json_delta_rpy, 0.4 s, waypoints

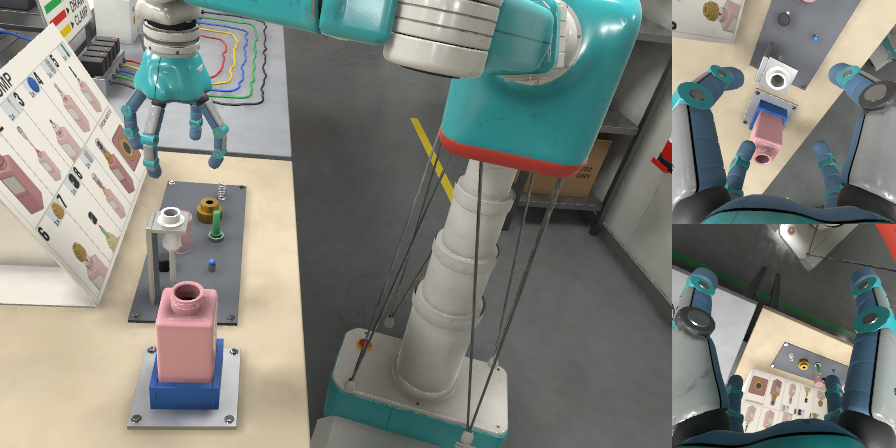R 282 -4 357, 0 0 -100, 0 100 0, 126, tips 0 -73 123, 72 0 123, 0 72 123, -72 0 123. L 438 519 247, 0 -1 -100, 0 -100 1, 92, tips 0 55 124, 51 0 123, 0 -51 123, -51 0 123. Base. Camera 137 1101 591, 12 -82 -56, -96 -24 14

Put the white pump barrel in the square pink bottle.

{"right": {"position": {"x": 0.9, "y": 0.1, "z": -0.2}, "rotation": {"roll": -0.1, "pitch": 0.0, "yaw": 0.0}}, "left": {"position": {"x": 5.0, "y": 11.7, "z": -43.2}, "rotation": {"roll": 0.2, "pitch": -0.2, "yaw": 0.0}, "grip": 0.55, "thumb": {"thumb_x": 0.0, "thumb_y": -12.4, "thumb_z": 0.0}, "index": {"index_x": -11.0, "index_y": 0.0, "index_z": 0.0}, "middle": {"middle_x": 0.0, "middle_y": 11.0, "middle_z": 0.0}, "ring": {"ring_x": 11.0, "ring_y": 0.0, "ring_z": 0.0}}, "base": {"forward": -0.1, "left": 0.0, "turn_left": 0.0}}
